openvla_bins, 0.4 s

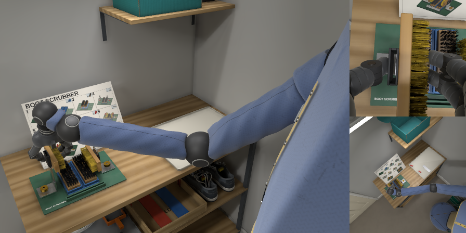R -470 146 1163, -23 59 77, 82 -30 48, 47, tips 0 -34 176, 15 35 178, -15 35 178. Base. Camera 901, 1 -86 -52

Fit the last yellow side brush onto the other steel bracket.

128 131 131 131 132 129 53 128 128 128 128 128 128 128 128 128 128 128 128
